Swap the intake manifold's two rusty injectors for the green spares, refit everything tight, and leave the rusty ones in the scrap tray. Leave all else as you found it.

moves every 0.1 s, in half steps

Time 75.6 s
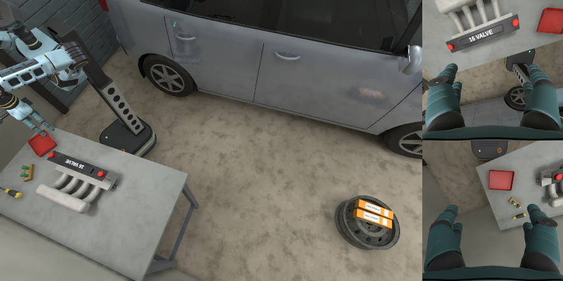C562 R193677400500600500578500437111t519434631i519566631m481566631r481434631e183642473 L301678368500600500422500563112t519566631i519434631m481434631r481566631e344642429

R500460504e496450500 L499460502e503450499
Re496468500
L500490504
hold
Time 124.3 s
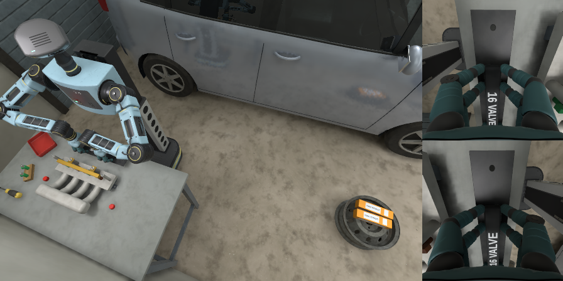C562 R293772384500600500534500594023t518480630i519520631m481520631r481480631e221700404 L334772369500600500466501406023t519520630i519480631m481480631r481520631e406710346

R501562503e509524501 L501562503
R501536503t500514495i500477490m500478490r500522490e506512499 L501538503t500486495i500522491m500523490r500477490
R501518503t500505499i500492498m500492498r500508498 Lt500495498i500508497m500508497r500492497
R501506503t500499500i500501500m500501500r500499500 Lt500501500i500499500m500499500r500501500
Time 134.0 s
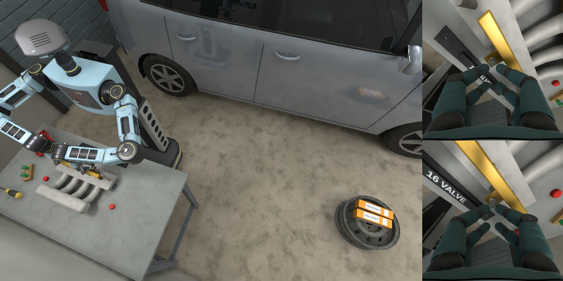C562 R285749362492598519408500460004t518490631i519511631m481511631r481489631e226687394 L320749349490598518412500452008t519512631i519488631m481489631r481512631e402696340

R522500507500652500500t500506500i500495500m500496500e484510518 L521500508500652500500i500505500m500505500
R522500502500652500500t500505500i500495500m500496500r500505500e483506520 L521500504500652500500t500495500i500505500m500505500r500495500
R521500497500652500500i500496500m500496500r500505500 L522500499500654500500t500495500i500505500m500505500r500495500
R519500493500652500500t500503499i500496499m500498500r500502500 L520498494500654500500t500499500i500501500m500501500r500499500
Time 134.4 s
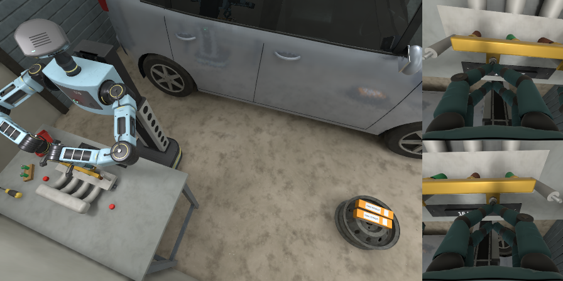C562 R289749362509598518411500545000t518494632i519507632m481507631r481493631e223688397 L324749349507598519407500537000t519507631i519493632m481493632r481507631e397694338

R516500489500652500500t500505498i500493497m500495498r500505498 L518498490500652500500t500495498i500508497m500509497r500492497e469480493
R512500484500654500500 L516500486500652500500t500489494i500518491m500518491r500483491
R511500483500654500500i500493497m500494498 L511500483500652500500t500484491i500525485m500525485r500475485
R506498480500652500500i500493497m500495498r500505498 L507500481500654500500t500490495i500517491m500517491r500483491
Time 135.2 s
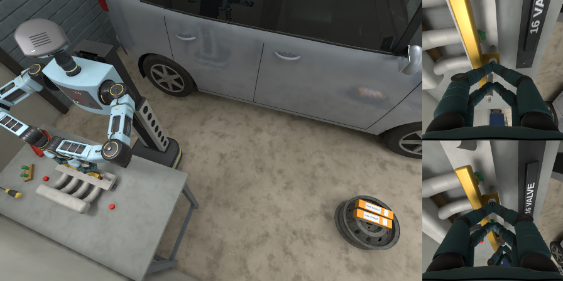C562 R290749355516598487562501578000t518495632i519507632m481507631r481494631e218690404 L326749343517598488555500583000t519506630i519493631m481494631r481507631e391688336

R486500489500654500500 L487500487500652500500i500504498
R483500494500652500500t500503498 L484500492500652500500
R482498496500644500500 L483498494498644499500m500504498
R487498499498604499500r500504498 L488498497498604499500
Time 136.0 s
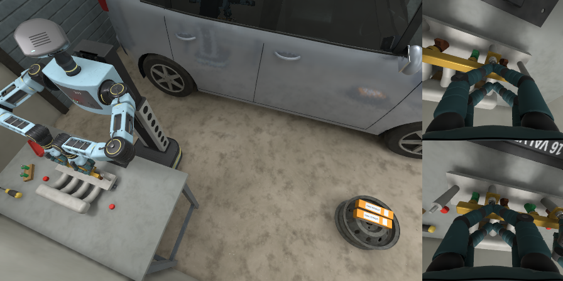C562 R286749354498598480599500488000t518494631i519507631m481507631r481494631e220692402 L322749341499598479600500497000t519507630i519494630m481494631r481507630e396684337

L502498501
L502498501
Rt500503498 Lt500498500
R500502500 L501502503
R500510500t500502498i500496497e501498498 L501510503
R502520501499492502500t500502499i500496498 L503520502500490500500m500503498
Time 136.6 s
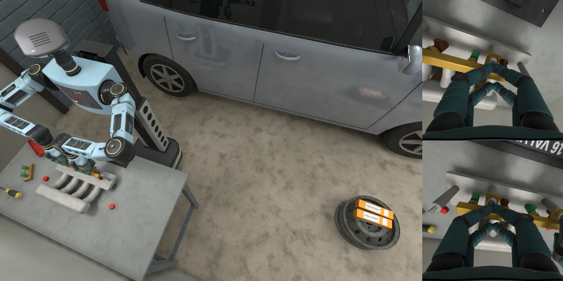C562 R286750353497598480599500489000t518494630i519507631m481507631r481494631e220692401 L322750341499598479600500497000t519507630i519494630m481494631r481507630e396684337

R508518503500450500500i500496498 L508518503500450500500
R514510504500402500500 L516512505500402500500
R517510506500368500500t500509497i500488494m500488494r500512494 L518510509500368500500t500493496i500511494m500512494r500488494
R518510509500354500500t500515493i500479488m500479488r500521488e485490517 L519510512500352500500t500487493i500520489m500521488r500479488
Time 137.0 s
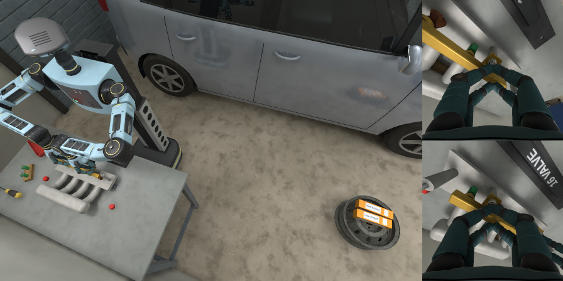C562 R288750354508598481591501541000t518495630i519505630m481506630r481494631e219691403 L324750341510598482587500549000t518506629i519495629m481495630r481506630e394687337

R519508512498348499500t500517491i500476486m500476485r500524485e491490511 L517510515500348500500t500485492i500523487m500524486r500476486
R517508515499346497500m500477486e494492506 L515508517501346498500r500477487
R512508519499346497500 L511508521501346498500t500485493r500477487e492522502
R508508521501346498500 L507508523501346498500t500504502i500496502m500500502r500499502
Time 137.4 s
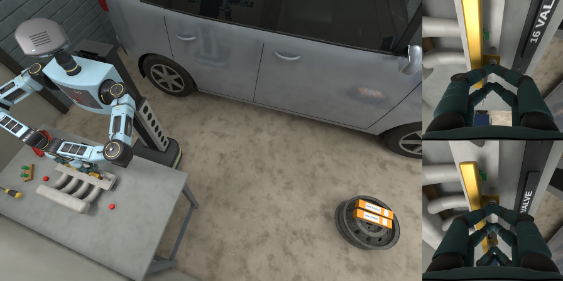C562 R290750357519598495526500597000t518495630i519505630m481505630r481495630e218689404 L326750344519598497518500598000t518506629i519495629m481495630r481506630e391691337

R505508522501346498500t501517491 L501508524501346498500t500499499i500504498m500505497r500496498
R500508523501346498500i500475486 L497510524501346498500t501492496i500514493m500516491r500486492
R495508523501346498500t501518492m500477486 L493508522501346498500t501486493i500522488m500524485r500477486
R489508521501346498500 L489508521502346497500
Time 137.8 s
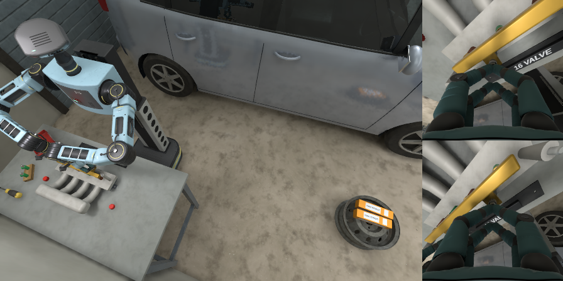C562 R290750361515598511442500581000t519495630i519506630m481505630r481495630e220688401 L325750348514598513435500576000t519506629i519495629m481495630r481506630e393694337

R487508518501346498500t500518491 L487508518504346498500r500478487
R482510514504346498500i500474485 L482508514504346498500
R479510511503346499500e525490471 L480508509503346499500
R477510507503346499500 L478508505503346499500i500521488
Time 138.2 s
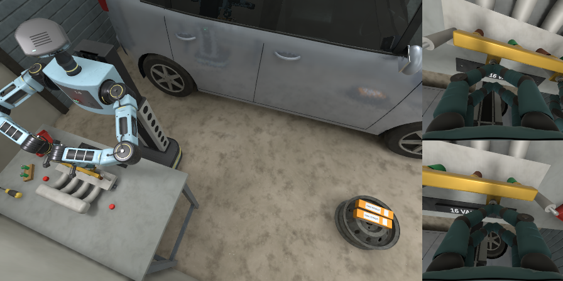C562 R287750362501598519400499506000t518496631i519506631m481505630r481495630e224688396 L322750350499598519400499497000t519506629i519495629m481495630r481506630e398697339

R478510501503346499500 L478508501503346499500
R479510496504346500500 L480508494504346500500
R479510492504346500500 L482508491503346502500e530506509
R482510487503346502500 L484508488503346502500
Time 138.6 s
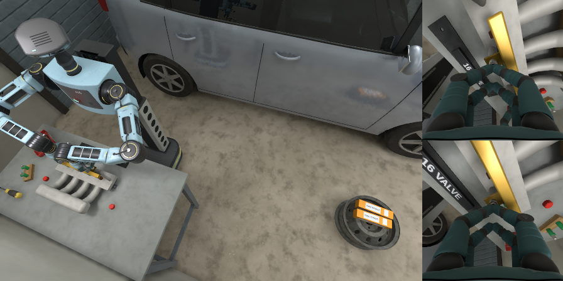C562 R283750361485598513432499427000t518496631i519506631m481505630r481495630e227685393 L319750348484598511439499421000t519506629i519495629m481495630r481506630e403698341

R486510484503346502500 L489508484502346501500
R490510482502346501500 L493508481503346502500
R494510480502346501500 L497508479503346502500
R499510478501346503500 L501508479501346503500
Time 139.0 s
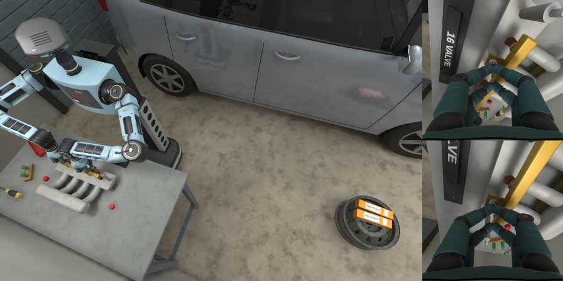C562 R282750358481598496514499401000t518496631i519506631m481505630r481495630e226682394 L318750344480598495522500403000t519506629i519495629m481495630r481506630e405700341

R506510480501346503500e487478513 L507508481501346503500
R509510482501354503500e486480515 L511508483501354503500
R509510486501394503500e491490511 L507508488501394503500
L504508493e488512500
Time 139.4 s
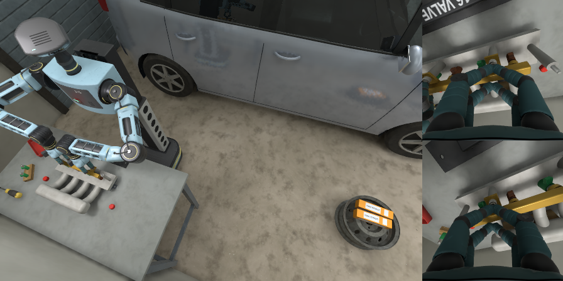C562 R283750355487598484577500436000t518495631i519506631m481505630r481495630e224679396 L320750342488598483582500443000t519506629i519495629m481495630r481506630e402703342

hold
R499510497499494502500 L499508497500492500500
hold
hold
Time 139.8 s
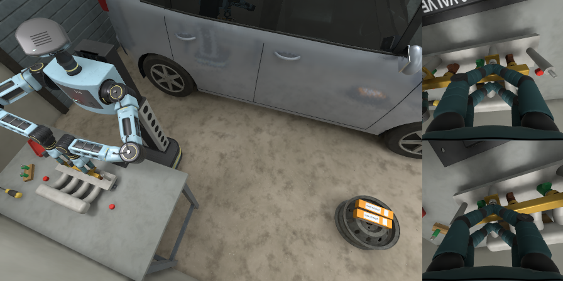C562 R284750355488598483581500441000t518495631i519506631m481505630r481495630e224679396 L320750342490598483585500448000t519506629i519495629m481495630r481506630e401703341

hold
R499500497t501515492i500477487m500479488r500521488 L499498497499500502500t500489494i500519489m500519488r500481488
R498490499500508500500t501506496i500488493m500490494r500510494 L498488499499508502500t500496498i500509496m500509495r500491495
R495490504500550500500t500496499i500502499m500503499r500497499 L495486504499550502500t500504501i500497501m500497500r500503500
R493490512499596502500t500492501i500507501m500507501r500493501 L491488511499596502500t500507502i500493502m500492501r500507501
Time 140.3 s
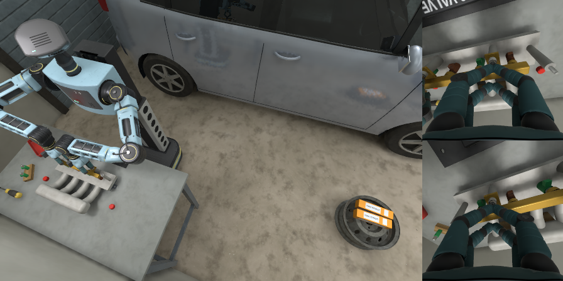C562 R283749354487598485576500435000t519494630i519506630m481506630r481494630e224678396 L319749341488598484581500442000t519507629i519495629m481494630r481507630e401703341

R493494522499632502500 L492494521499632502500i500493502
R495496523499646502500t500496501i500505501r500495501 L492498524499646502500
R497500524500652500500 L497500524500650500500
R500500523500652500500 L498500522500652500500
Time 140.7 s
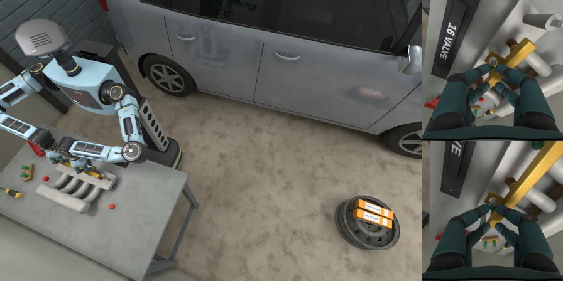C562 R282748358479598499506500400008t519488631i519512631m481512631r481488631e227681393 L318748345480598497515500401008t519513631i519488631m481488631r481513631e405700341

R505500522500652500500 L503500521500652500500
R511500521499652502500 L508498521499654502500e485484493
R514500518499652502500 L513498520499654502500
R518500516499652502500t500505500i500495500m500495500r500505500 L515500517499654502500t500495500i500505500m500505500r500495500
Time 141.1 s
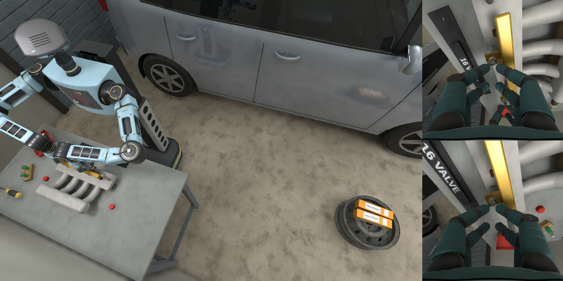C562 R283748361486598515427500432009t519488631i519513631m481512631r481487631e227684393 L319748348485598514433500426009t519513631i519488631m481487631r481513631e403698340

R520500510500654500500e486510515 L519500512500652500500
R522500507500654500500t500506500i500494500m500495500r500505500 L521500508500652500500t500495500i500505500m500505500
R521500501500652500500t500505500i500494500m500495500r500505500 L521498504500652500500t500495500i500505500m500505500r500495500
R521500497500652500500t500503499i500496499m500496499r500504499 L522500499500654500500t500497500i500502500m500503500r500497500
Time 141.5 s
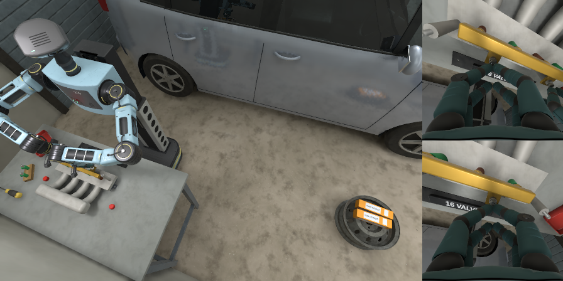C562 R287748363503598520401500514000t519493632i519507632m481507631r481492631e224685396 L322748350501598520400500504000t519507631i519493631m481493631r481508631e398696339

R519500493500652500500t500508496i500488494m500488495r500512495 L520500494500654500500t500495498i500508497m500507497r500493497
R516498489498652499500t500505498i500493497m500494498r500506498 L518498490500652500500t500494497i500510495m500509496r500491496
R514498485498652499500r500506498 L516498486500652500500t500496498i500507497m500506498r500494498
R511500483500652500500m500495498e480498525 L512498484500652500500r500495498
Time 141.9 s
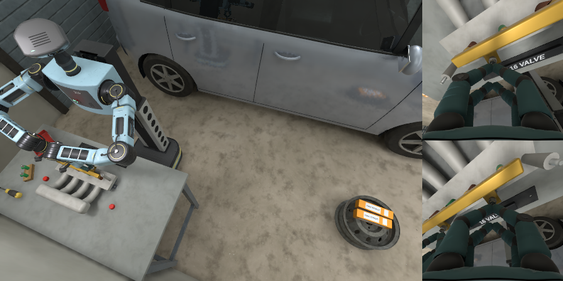C562 R290748360517598510448500585000t519494631i519507631m481506631r481493631e220687401 L326748348516598512440499580000t519506631i519494631m481494631r481506631e393694338

R506500483501654498500e484498521 L507500481498652499500
R501500479501654498500t500503498i500494497r500505497e487498518 L503500481498652499500
R496498481498654499500e494498510 L497500482498654499500t500497499r500495498
R492498483498652499500i500495497e497500505 L493498481500654500500i500506498
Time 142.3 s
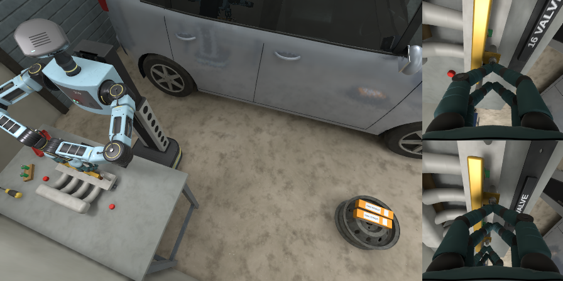C562 R290748357519598493533500594000t519494631i519506631m481506631r481493631e218686404 L326748344520598495524500597000t519506631i519494631m481494631r481506631e391691337

R488498485498652499500r500505498e501500498 L489498484500654500500i500505498m500505498
R486500489498652499500i500495498e510504488 L487498487500652500500r500496498
R484500492500654500500t500503499i500495498e511506483 L482500491498652499500
R482500496500646500500m500496498r500505498e516510479 L483500494498644499500
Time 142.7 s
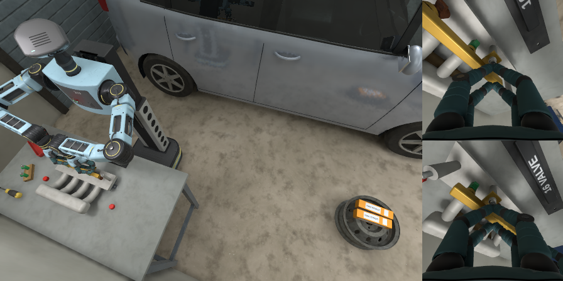C562 R288748354507598480594501534000t519494631i519507631m481506631r481493631e219687403 L324748341508598481591500542000t519506631i519494631m481494631r481507631e394687337

R487498499498604499500i500495498e512506484 L488498497498604499500t500498499m500504498
R493498500498556499500 L494498501500556500500t500498498
Rt500502499
R499500502500506500500 L499500502
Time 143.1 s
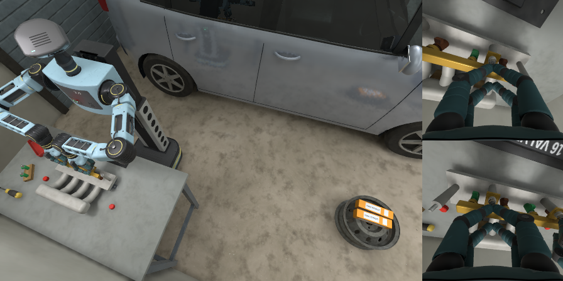C562 R286748353498598479599500489000t519494631i519507631m481506631r481493631e220688401 L322748341499598479600500498000t519507631i519494631m481494631r481507631e397686337

R501500503 Lm500504498
Ri500496498m500496498r500504498 Li500504498r500496498
hold
R501504503 L501504503
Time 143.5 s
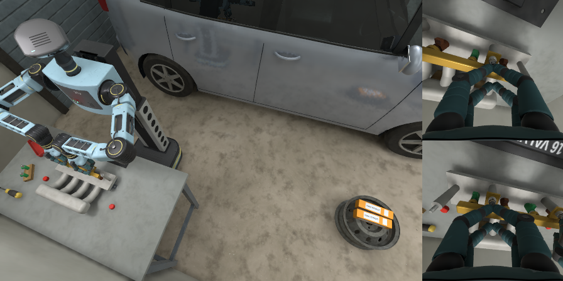C562 R286748353498598479599500489000t519494631i519507631m481506631r481493631e220688401 L322749340499598479600500498000t519507630i519494631m481494631r481507631e397686337

R501516503 L501516503
R505520503500474500500 L505520503500474500500
R512514503500426500500 L511514505500428500500
R518510504500384500500t500505498i500492496m500492496r500508496 L517510506500384500500t500495498i500508496m500508496r500492496
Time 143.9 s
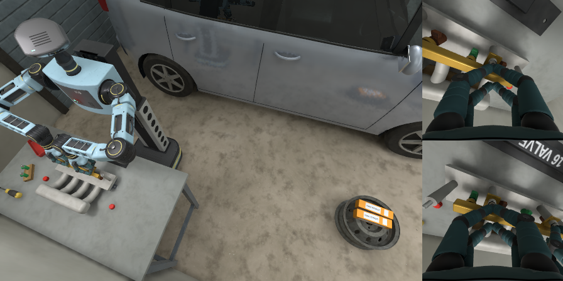C562 R287750354502598479599500512000t518494630i519507631m481506631r481493631e220688401 L323750341504598480598501520000t519507630i519494630m481494631r481507631e396687337

R519510507500358500500t500512495i500483491m500483491r500518491 L520510510501358498500t500489495i500517491m500517490r500483491
R520508510500350500500t500516491i500475485m500476485r500525485e490492512 L520510513501348498500t500484492i500524485m500524485r500476485
R518508513501346498500i500476486e493490507 L518510516499346497500
R515508517501346498500t500516492 L514508518498346499500t500484492i500524486
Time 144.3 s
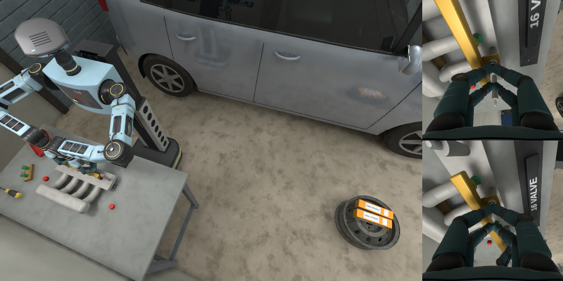C562 R290750356516598489556500583000t518495630i519505630m481505630r481495630e218687403 L326750343517598490549500587000t518506630i519495630m481495630r481505630e392691337

R512508522499346497500i500476486 L509508522499346497500r500477486
R507508523499346497500m500476485 L506508525499346497500t500483492m500524486r500476486
R504508524499346497500t500517492r500524486 L501508524501346498500e507520504
R498508522501346498500 L497508524501346498500i500525486
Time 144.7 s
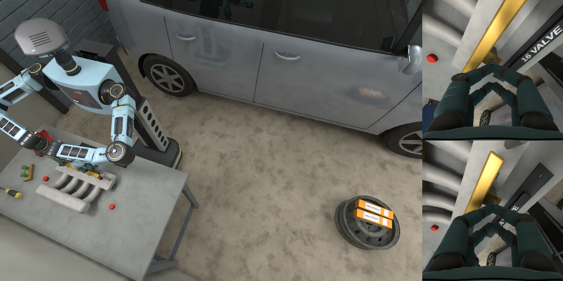C562 R290750359519598505472500596000t518495630i519505630m481505630r481495630e219686402 L326750347518598507463500593000t518505630i519495630m481495630r481505630e392695338

R493508522501346498500 L492510521501346498500
R490508520503346499500 L488510519501346498500
R487508518504346498500i500475486e521496473 L483510515503346499500
R482508514504346498500e525490471 L481510512503346499500
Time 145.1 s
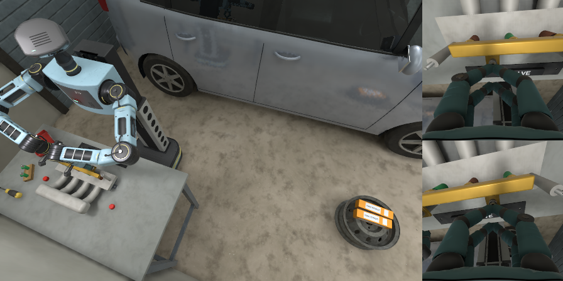C562 R288750362507598518408500539000t518495630i519506630m481505630r481495630e223686398 L323750349505598518405500530000t518505630i519495630m481495630r481505630e396697339

R480508509504346498500e523492474 L480510506503346499500
R478508505503346499500e521494478 L480510502504346500500
R478508501503346499500e520490479 L481510497504346500500
R480508494503346499500e518490483 L481510493504346500500
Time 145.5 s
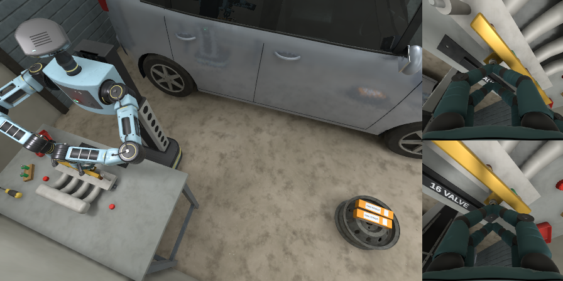C562 R284750362490598517412499453000t518496630i519506630m481505630r481495630e226684394 L320750349489598516416499445000t518505630i519495630m481495630r481505630e402699340

R482508491503344502500 L483510489504346500500
R485508486503344502500 L488510485503346502500
R489508484503346502500 L490510482502346501500
R493508481503346502500 L496510481502346501500
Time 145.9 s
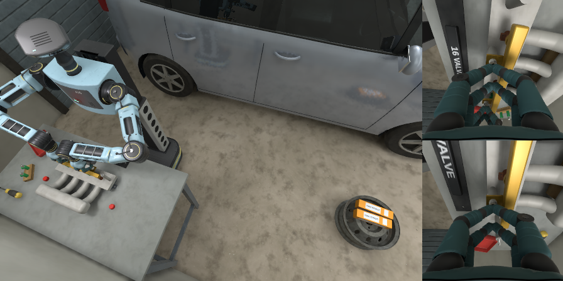C562 R282750359480598503481499402000t518496630i519506630m481505630r481495630e227681393 L318750346480598501489499401000t518505630i519495630m481495630r481505630e404701342

R498508480502346501500 L500510481501346503500
R503508481502346501500 L504510482501346503500
R507508481502346501500 L509510482501346503500
R508508484501372503500 L510510485501372503500
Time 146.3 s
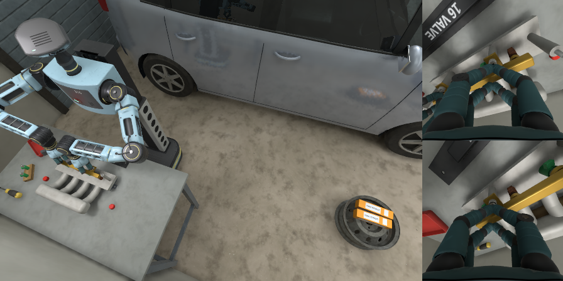C562 R283750356485598487563500423000t518495630i519505630m481505630r481495630e225679395 L319750342486598486570500428000t518505630i519495630m481495630r481505630e402705342

R506508490499418502500 L505510492499418502500
L503510495
hold
hold
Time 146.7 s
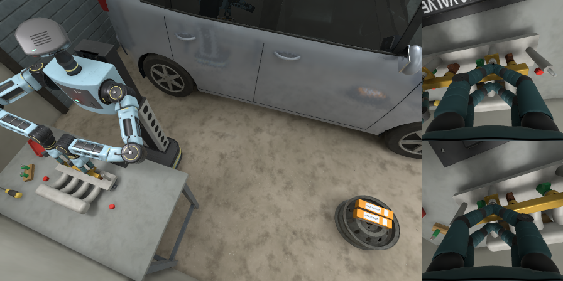C562 R284750355488598483581500441000t518495630i519505630m481505630r481495630e224678396 L320750342490598483585500448000t518505630i519495630m481495630r481505630e400707343

L498510499499498502500
hold
hold
R498498499i500476486m500476486 L498500499t500484492m500523486
R498490499500508500500t501511494i500482490m500483490r500517490 L498490499499508502500t500489494i500518490m500517490r500483490
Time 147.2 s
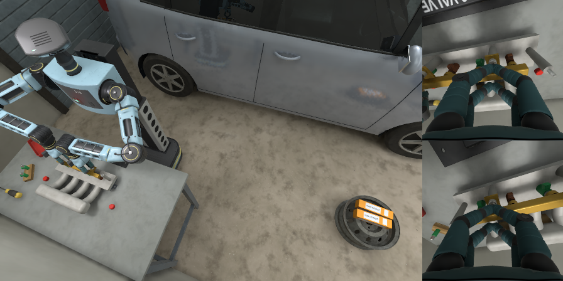C562 R284749355488598483581500441000t518495630i519505630m481505630r481495630e224678396 L320750342490598483585500448000t519506630i519495631m481495630r481505630e400707343

R495488504500550500500t500500498i500496497m500496497r500503497e508490491 L493490503499550502500t500499498i500504497m500503497r500497497e512480496
R493490512499596502500t500493500i500506500m500506500r500494500 L491490511499596502500t500506500i500494500m500493500r500506500
R492494521499632502500t500493501i500507501m500507501r500493501 L493494519500630500500t500507501i500493501m500493501r500507501
R494498525499646502500m500506501 L494496525500646500500m500494501
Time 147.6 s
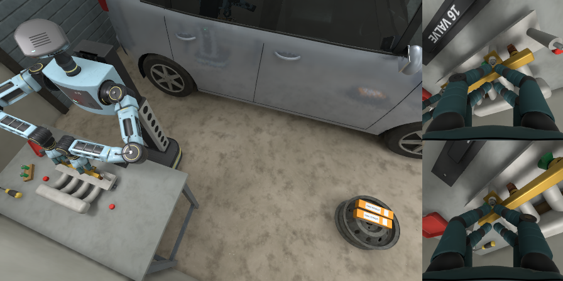C562 R282748356481598492539500408005t518489631i519510631m481510631r481490631e226678394 L318748343482598491547500411005t519511630i519490631m481490631r481510630e403703342

R497500524500652500500 L495498523500650500500
R501500524500652500500 L498500522499652502500i500498500
R505500522500654500500i500501500 L503500521499654502500
R511500521499652502500e501512498 L508500521500654500500
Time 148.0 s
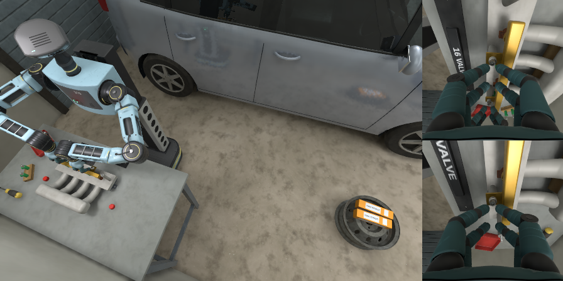C562 R282748360482598510453500412008t518488631i519512631m481512631r481488631e227681393 L318748347481598508461500408009t519513631i519488631m481487631r481513631e405701342

R514500518500652500500e499510502 L513498520500654500500
R518500516500652500500t500505500i500495500m500495500r500505500 L515500517500652500500t500495500i500505500m500505500r500495500
R520500510500652500500 L519500514502652501500
R520500506500652500500t500505500i500495500m500495500r500506500 L521500508500652500500t500495500i500505500m500505500r500495500
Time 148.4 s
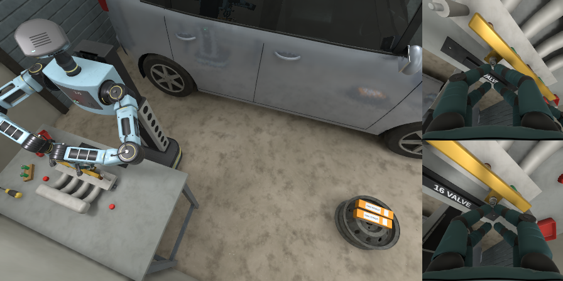C562 R286748363496598520402500480001t518492631i519509631m481509631r481491631e226683394 L321748350494598520404500472001t519509631i519491631m481491631r481509631e401699340

R521500501500652500500t500505500i500494500m500495500r500505500 L521500504500654500500t500495500i500505500m500505500r500495500
R521498497500654500500t500504498i500493497m500494497r500506497 L523498498500654500500t500498499i500504499m500504499r500497499
R520500494500654500500t500510495i500484492m500485492r500515492e480504525 L520498494500654500500t500493497i500512495m500512495r500489495
R518500490500654500500t500505498i500492497m500492497r500508497e480498525 L518498490500652500500t500491496i500514494m500513494r500487494
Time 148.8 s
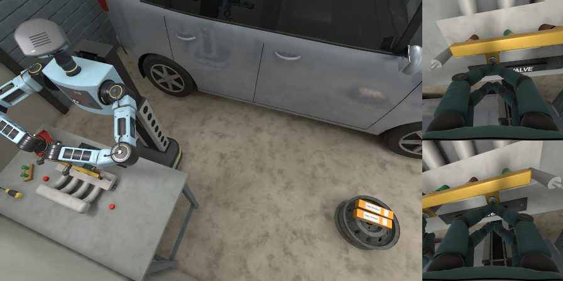C562 R289748362513598516423500564000t518494631i519506631m481506630r481494631e222684398 L325748349511598517418500557000t519506631i519494631m481494631r481506631e395697339

R514500485500652500500t500504499i500495498m500495498r500505498 L516500486500652500500t500496499i500505498m500505498r500495498
R509500482500652500500 L512500484500652500500t500497499
R504498482501652498500t500503499m500495498 L507498481498652499500m500504498
R500498481501652498500i500495498r500505498 L503498481498652499500t500497499
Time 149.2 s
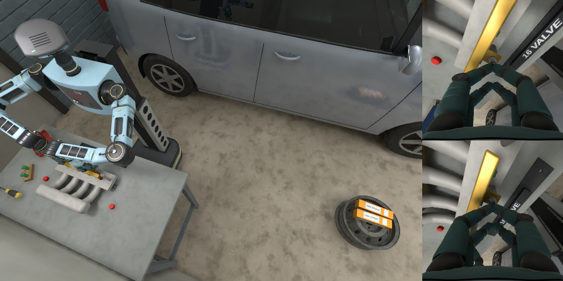C562 R291748358520598500501500600000t518494631i519506631m481506631r481494631e219684402 L327748346520598501492500600000t519506631i519494631m481494631r481506631e392694337

R496500481498652499500t500503498 L497500482498652499500
R492500483498654499500 L493500481501654498500t500498499r500496498
R488500485500654500500m500496498e503494495 L489500484501654498500i500504498
R486498489500654500500r500504498 L485498486500652500500m500504498
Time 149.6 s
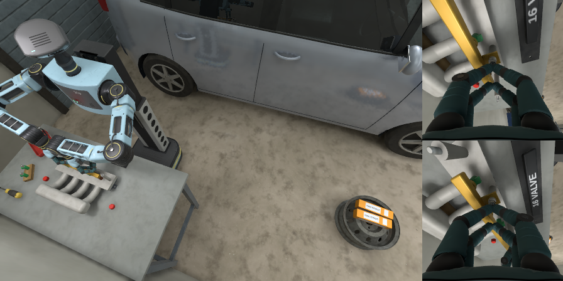C562 R289748355513598484578500563000t518494631i519506631m481507631r481494631e218684404 L325748342514598485572500569000t519507631i519494631m481494631r481506631e392690337

R484498492500652500500t500503499i500496498 L483498489500652500500
R482498496498644499500 L483498494500644500500
R487498499498604499500 L487500499498604499500
hold
